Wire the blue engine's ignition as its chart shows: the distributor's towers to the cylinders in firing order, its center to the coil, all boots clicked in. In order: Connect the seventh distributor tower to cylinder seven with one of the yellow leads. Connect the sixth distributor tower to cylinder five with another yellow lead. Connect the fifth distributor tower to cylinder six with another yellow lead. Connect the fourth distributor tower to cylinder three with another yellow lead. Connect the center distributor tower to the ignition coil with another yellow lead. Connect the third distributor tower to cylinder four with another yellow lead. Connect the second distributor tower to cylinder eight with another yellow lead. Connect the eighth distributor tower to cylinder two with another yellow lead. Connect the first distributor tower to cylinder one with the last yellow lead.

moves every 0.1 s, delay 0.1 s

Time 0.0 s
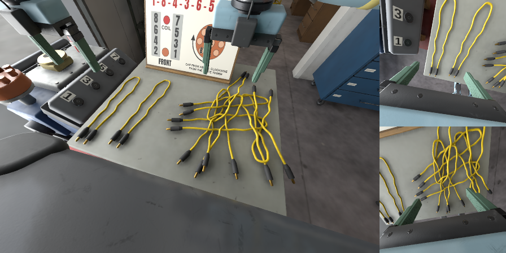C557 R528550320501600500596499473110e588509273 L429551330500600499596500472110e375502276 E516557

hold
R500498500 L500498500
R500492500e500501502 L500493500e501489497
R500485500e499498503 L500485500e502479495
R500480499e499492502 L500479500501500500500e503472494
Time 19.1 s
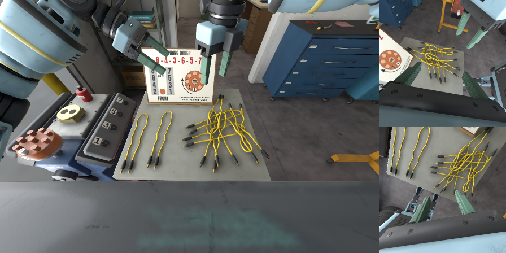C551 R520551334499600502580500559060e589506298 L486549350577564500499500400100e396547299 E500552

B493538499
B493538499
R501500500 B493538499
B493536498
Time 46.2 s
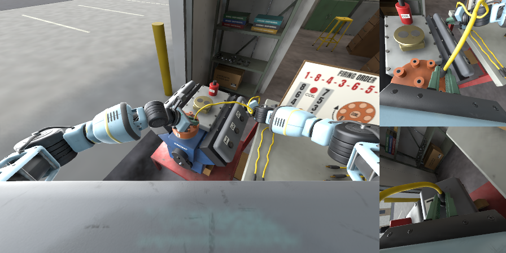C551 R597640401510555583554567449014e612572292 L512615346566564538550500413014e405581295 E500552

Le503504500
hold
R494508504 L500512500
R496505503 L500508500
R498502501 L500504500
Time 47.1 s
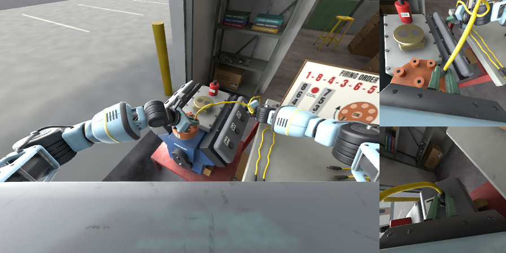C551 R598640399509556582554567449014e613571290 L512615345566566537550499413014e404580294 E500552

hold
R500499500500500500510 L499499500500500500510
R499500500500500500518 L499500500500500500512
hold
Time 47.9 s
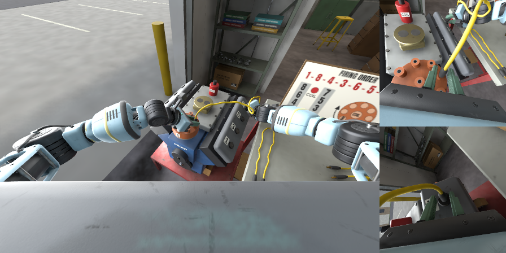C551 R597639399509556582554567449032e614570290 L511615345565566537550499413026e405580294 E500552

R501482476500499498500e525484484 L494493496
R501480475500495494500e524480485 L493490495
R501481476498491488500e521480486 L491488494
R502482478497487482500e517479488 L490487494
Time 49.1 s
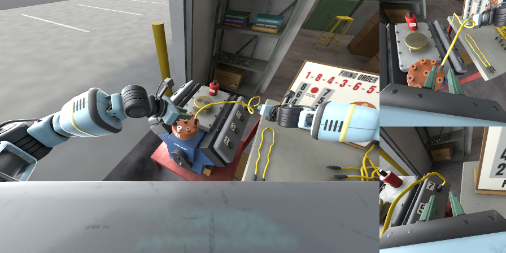C551 R600616374508557582599507485032e635547274 L502595340566565538550500414026e394571292 E500552

R500454499 L497475499500500498500
R500450501 L498475499501501498500
R500450501 L498475499501501498500
R500449501 L500474499501500498500e498486503
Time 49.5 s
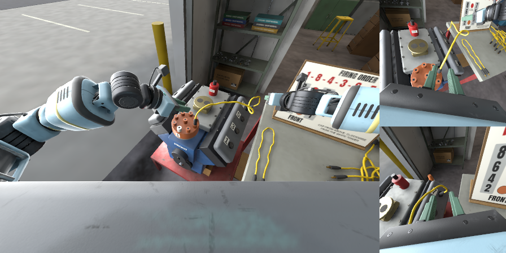C551 R600596372508557582599500490032e638538269 L501584339567563538550500413026e393566293 E500552

R499451500499501500528e501480493 L500475500501500498500
R495453498e499479495 L500474501501502499500
R489457495497500500500 L499475501501503499540
R476466487493499501500 L499477501500506499540
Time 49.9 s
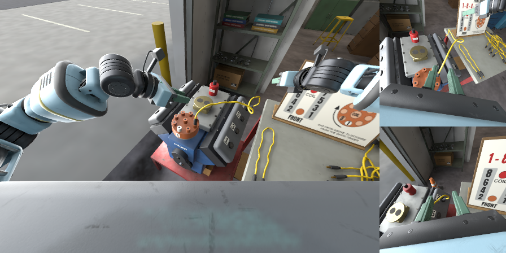C551 R599575372509558581599500489053e639530266 L500573339569561539549500413026e392560294 E500552

R462475480490499502500 L498478502500508500540
R452480474488499501500e485475513 L496477504500511501540
R448483471487499501500e480473517 L495479504500514502540
R447485470486499501500e477472518 L495478504500515502527
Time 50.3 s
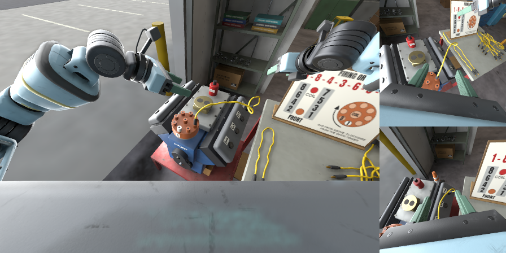C551 R585563364507568573600500491060e635521269 L499563341573561530538500408072e392555295 E500552

R446486470486499502500e473472519 L495480503499516502500
R446484470486498502500e470471518 L495479503499515501500
R446484470486498501500 L495482503500514501500
R447486470486499501500 L495486503500512502500
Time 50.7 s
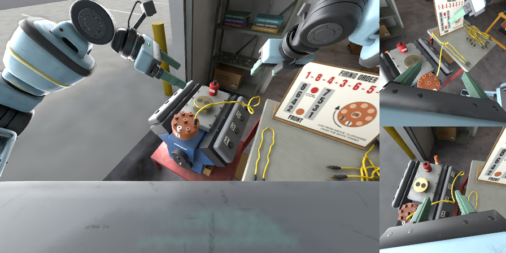C551 R562556351504581558600500493060e624509275 L497553342577563512516500401099e395551298 E500552

R451485472487499501500 L496487503500510502500
R463489478490499501500 L498491502500507501500
R476494486493499501500 L499495501500504500500
R489497493 L500498500
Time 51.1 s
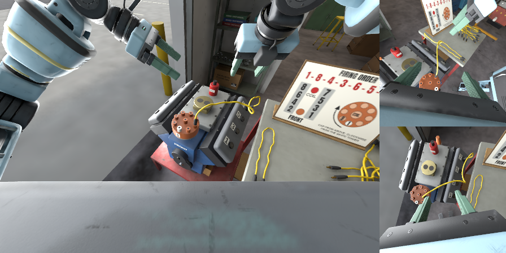C551 R542550339503591542600500495060e611501282 L496548343577564501501500400099e400549301 E500552

R497499498
hold
hold
B500500499
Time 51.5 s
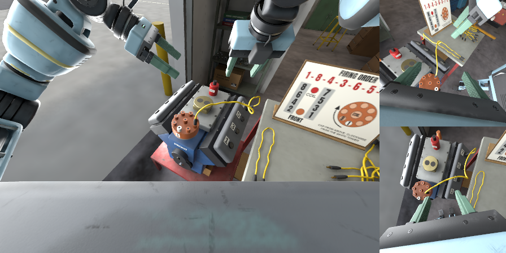C551 R539549337502592540600500495060e609500283 L496547343577564500500500400099e400548301 E500552

B500497493
B501492482
B501487468
B501482455
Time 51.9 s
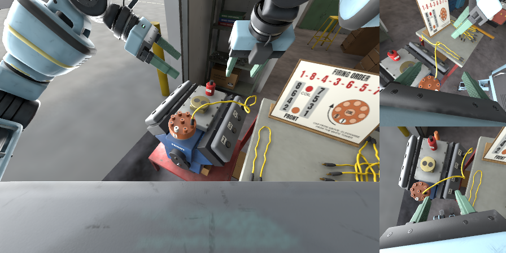C551 R540549337502592540600500495060e608500284 L496547343577564500500500400099e399548300 E500552

B501478444
R501500500 B501475436
B500472430
B500470426
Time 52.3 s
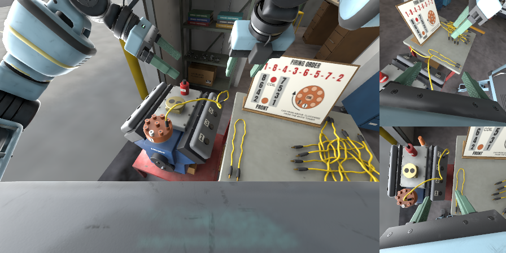C551 R539549337502592540600500495060e606500286 L496547343577564500500500400099e397548298 E500552

B501470425
B501471426
B500472430
B500475436
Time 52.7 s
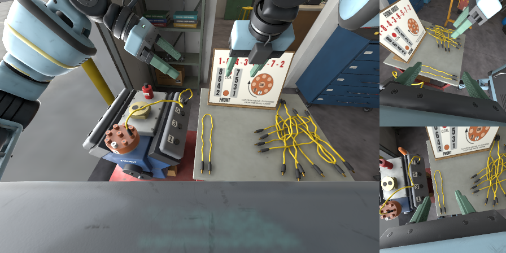C551 R539549337501592540600500495060e605500286 L496547343577564499500500400099e396548298 E500552

B501478445
B501482455
L498500501500500500500 B501487467
B500493480
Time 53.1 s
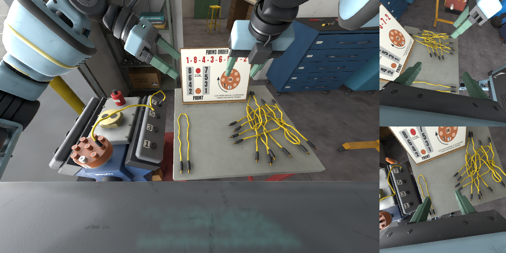C551 R539549337501592540600501495060e607500284 L495547343577564500500500400099e398548299 E500552

hold
hold
hold
hold
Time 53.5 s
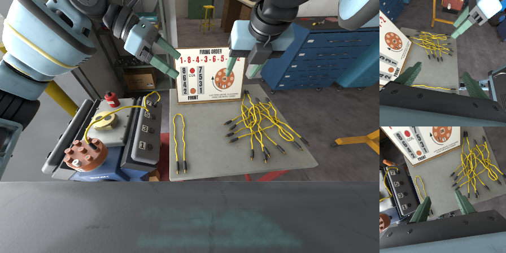C551 R539549337502592540600500495060e609500283 L496547343577564500499500400099e400548301 E500552

hold
hold
hold
hold
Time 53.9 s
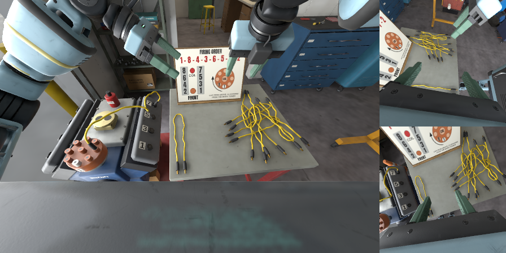C551 R539549337502592540600500495060e608500283 L495547343577564500499500400099e400548301 E500552

hold
hold
R497507497497500500500
R491516494494499500500
R484529490489499500500
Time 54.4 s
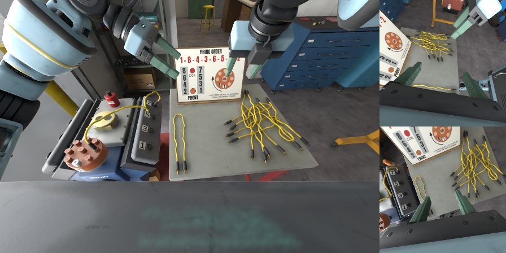C551 R539550337502592538600500495060e608500284 L496547343577564500499500400099e400548301 E500552

R479540486485498501500
R476547483482498501500e480516522
R475549482481498500500
R474549481480498500500
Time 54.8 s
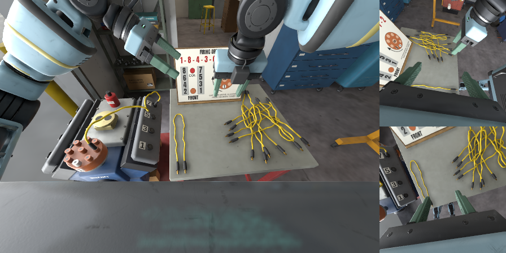C551 R531566331500598518600500498060e602506292 L496547343577564500500500400099e400548301 E500552

R473549481480498501500
R474548482481498501500
R475548482481498500500e471533520
R475548481481498499500e468535518
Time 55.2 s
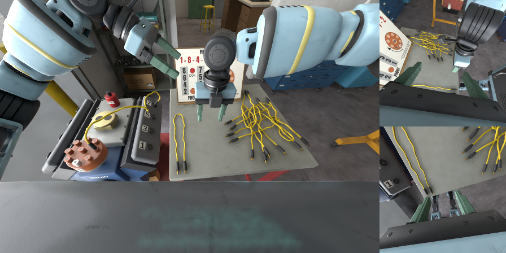C551 R519587323500599489600500501060e590519303 L496547343577564500500500400099e400548301 E500552

R474548481481498500500e467541516
R474547482481498500500e467545512
R475546482481498499500e464546508
R477545482482498499500e463546504
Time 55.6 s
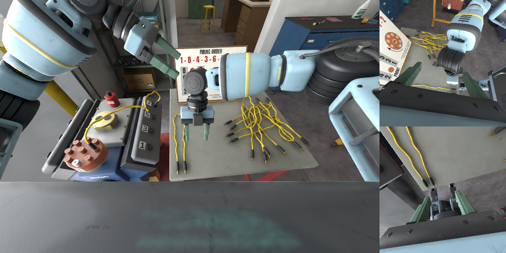C551 R508608315502592461600500504060e576536309 L496547343577564500499500400099e400548301 E500552

R479541484483498499500e465544500
R484530488488498500500e472533497
R489519492492499500500
R495508497
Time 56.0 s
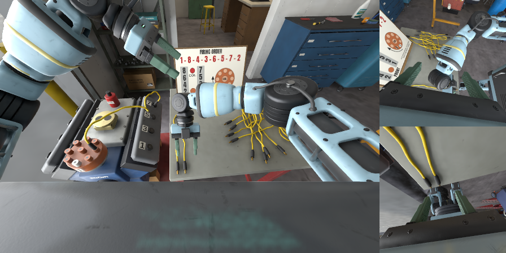C551 R499625309504580440600500507060e562554310 L496547343577564499500500400099e400548301 E500552

hold
hold
hold
R500509496500500500465
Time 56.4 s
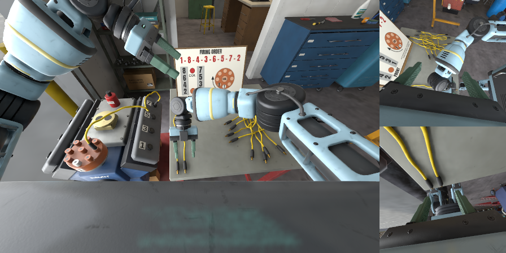C551 R498627308504578437600500507060e559557309 L496547343577564500499500400099e400548301 E500552

R501518492499499500500
R501525489
R501527490500499500500
R501523493
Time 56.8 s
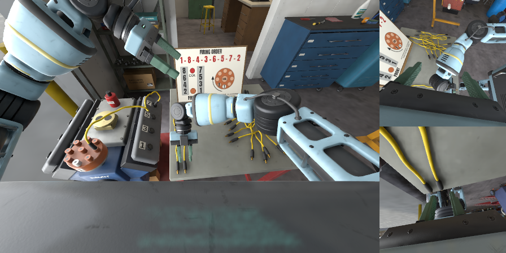C551 R498633305505577437600500508026e559561309 L496547343577564500499500400099e400548301 E500552

R501517496
R500512498
R500509498e497502500
hold
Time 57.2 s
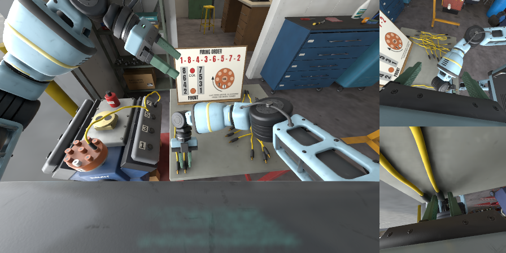C551 R498642303505577437600500508025e558566307 L496547343577564500499500400099e400548301 E500552

hold
R499501500500499500491
R498500500500499500475
hold
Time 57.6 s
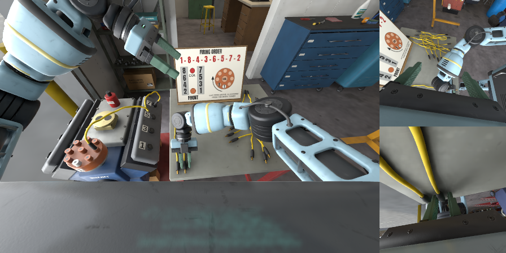C551 R498642303505577437600500509016e557565307 L496547343577564500499500400099e400548301 E500552

hold
hold
R499493500 L500500500500500500510
R500485500501500500500
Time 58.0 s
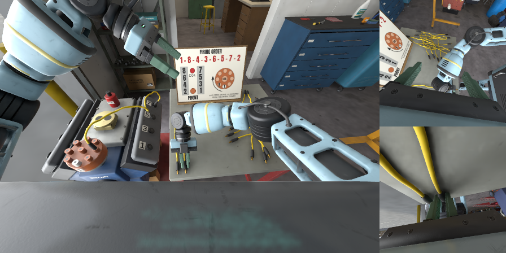C551 R498642303506577437600500509014e557565307 L496547343577564500499500400100e400548301 E500552

R503473502502499500500
R508464505504498500500
R517457511510494502500e524459507 L500500500
R527456516515490503500e532451505
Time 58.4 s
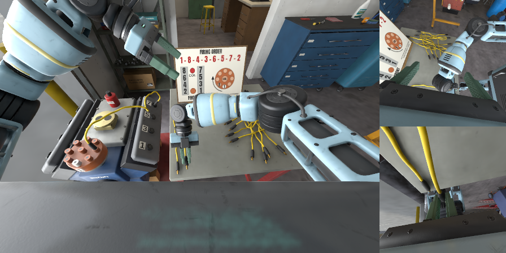C551 R500629304507581441599500512014e561558309 L496547343577564500499500400109e400548301 E500552

R534455520519488504500e539449500
R536455522521487505500e543451494
R536453524522486506500e546453488
R536454524522486508500e549459483
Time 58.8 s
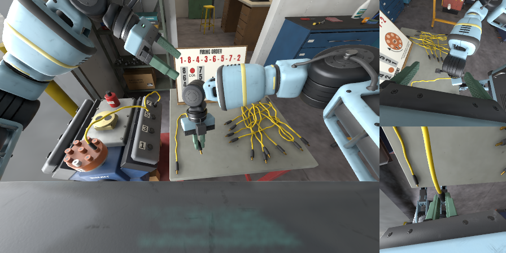C551 R514610313509595469595501530014e577537309 L496547343577564500499500400109e400548301 E500552

R536454523521486509500
R536453523521486510500
R535451523521486511500
R535451522520486512500
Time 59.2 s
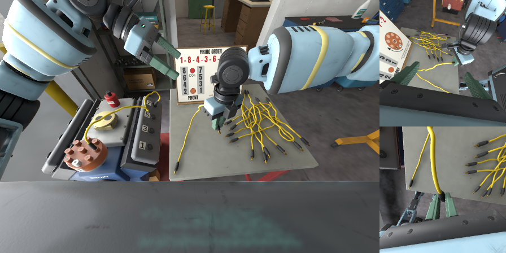C551 R530589323498600502587501550014e600522300 L496547343577564500499500400109e400548301 E500552

R534452522519486513500e553495459 L500502499500499500500
R533452522518487514500 L501505499500498500500
R532451521517487515500 L501510497500496500500
R533450520517486516500 L502513496500495500500
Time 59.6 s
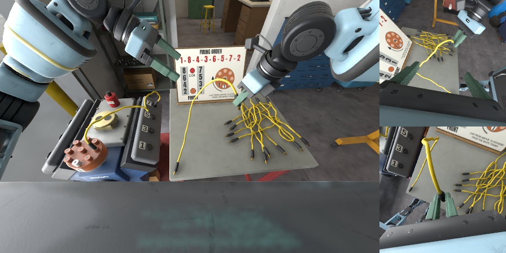C551 R544568332475593527574501567014e623519282 L496549342577564501502500400109e399549301 E500552

R533450520516486517500 L503517495500493500500
R533450519515486518500 L504521494500491500500
R530450517513487517500e517512475 L503525493500490500500
R525450515511489515500e509505485 L504526493500489500500
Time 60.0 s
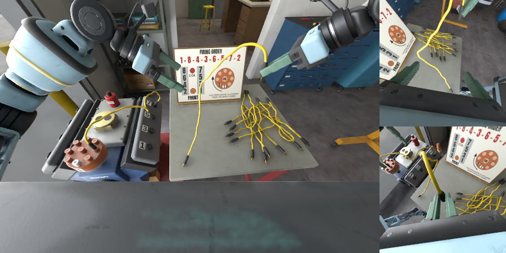C551 R559546340446575538559501581014e637527266 L497557340576564510513500401109e396552298 E500552

R517451510507493511500e502497495 L503527492500488500500
R509454505504496506500e496491504 L503528492500489500500
R502453502e492485508 L503527492500489500500
R499454501e489480510 L504526492500489500500
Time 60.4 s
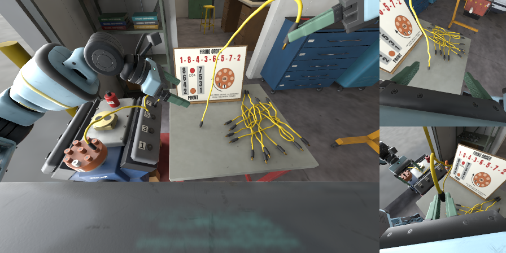C551 R565525343433563539551500586014e639526263 L499568336573564523530500405109e392557295 E500552

R499455501e488478509 L503526493500489500500
R500457501 L503525493500490500500
R500455500500500501500 L503518494500492500500
R500459500 L502515495500494500500
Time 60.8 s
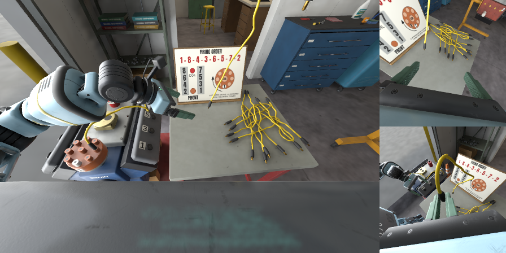C551 R565506344433564539550500586014e634518268 L500579333569564534544500410109e391562293 E500552

R500469500 L501511497500496500500
R499479500 L500507498500497500500
R500490501
hold
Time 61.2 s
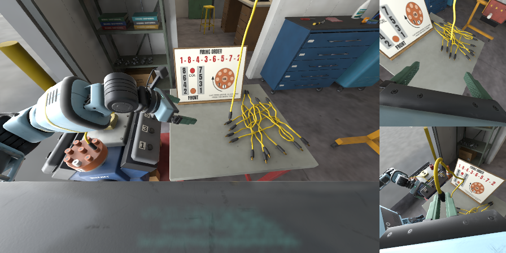C551 R565494344433563539550500586014e629511271 L501583332566564538550500413109e391565292 E500552

hold
R500500500
hold
L500500500
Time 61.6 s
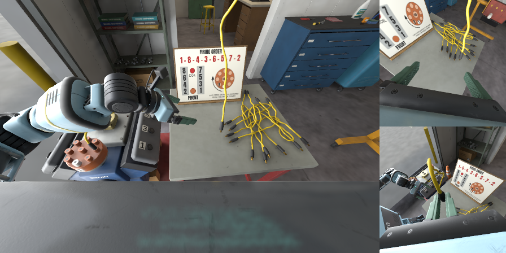C551 R565493344433563539550500586014e628511271 L500583332566564538550500413109e391565292 E500552

hold
hold
hold
hold
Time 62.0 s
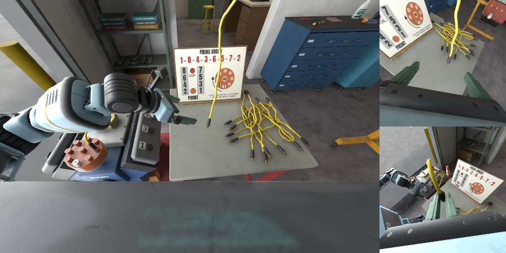C551 R565493344433563539550500586014e628511271 L501583332566564538550500413109e391565292 E500552

hold
hold
hold
hold
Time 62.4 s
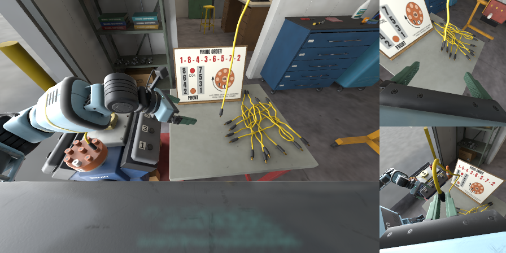C551 R565493344433563539550500586014e628511271 L501583332566564538550500413109e391565292 E500552

hold
hold
hold
hold
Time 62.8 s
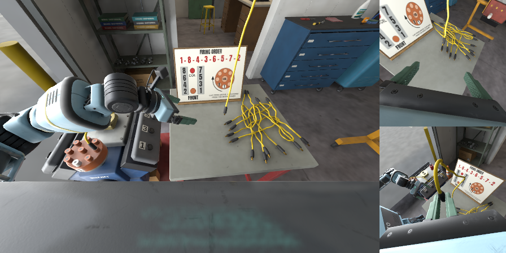C551 R565493344433563539551500586014e628511271 L501583332566564538550500413109e391565292 E500552

hold
hold
hold
hold
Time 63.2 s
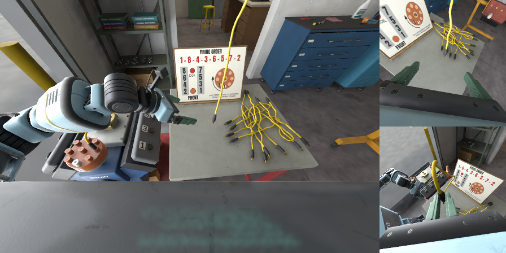C551 R565493344433563539550500586014e628511271 L501583332566564538550500413109e391565292 E500552

hold
hold
hold
hold
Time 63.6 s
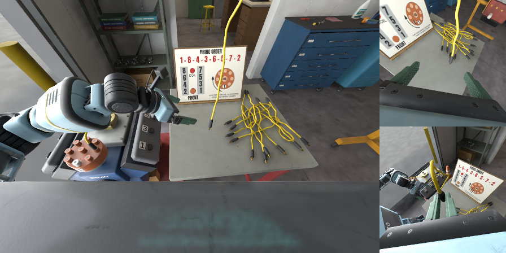C551 R565493344433563539550500586014e628511271 L501583332566564538550500413109e391565292 E500552

hold
hold
hold
hold
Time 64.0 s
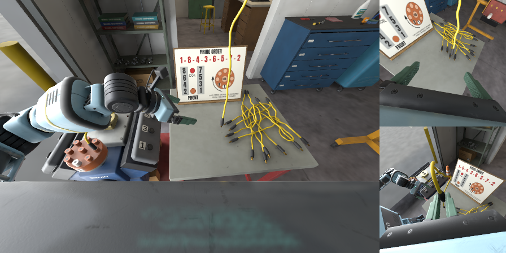C551 R565493344433563539550500586014e628511271 L501583332566564538550500413109e391565292 E500552

hold
hold
hold
hold
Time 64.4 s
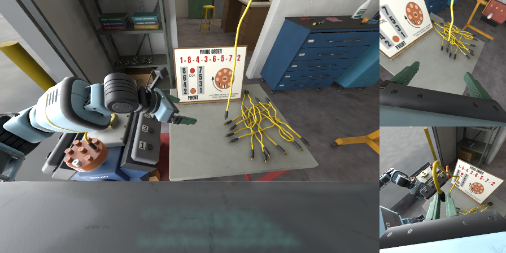C551 R565493344433563539550500586014e628511271 L501583332566564538550500413109e391565292 E500552

hold
hold
hold
hold
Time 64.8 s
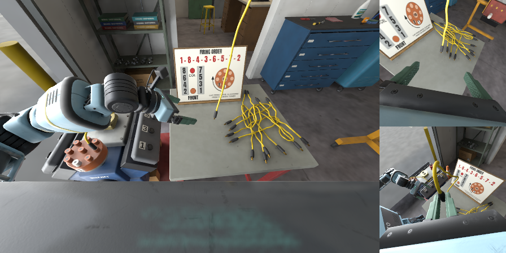C551 R565493344433563539550500586014e628511271 L501583332566564538550500413109e391565292 E500552

hold
hold
hold
hold
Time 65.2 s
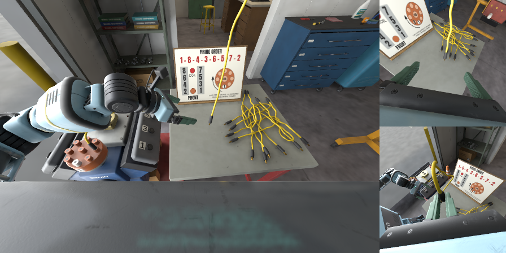C551 R565493344433563539550500586014e628511271 L501583332566564538550500413109e391565292 E500552

hold
hold
hold
hold
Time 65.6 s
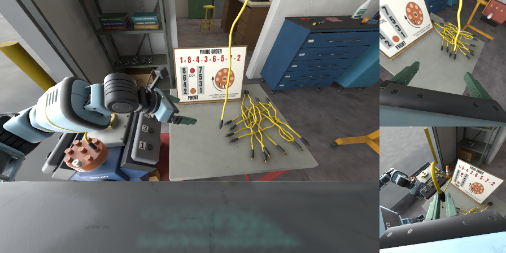C551 R565493344433563539550500586014e628511271 L501583332566564538550500413109e391565292 E500552

hold
hold
hold
hold
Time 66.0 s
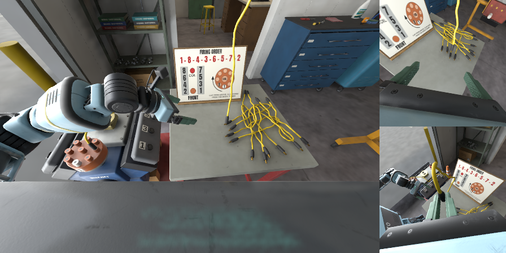C551 R565493344433563539550500586014e628511271 L501583332566564538550500413109e391565292 E500552

hold
hold
hold
hold
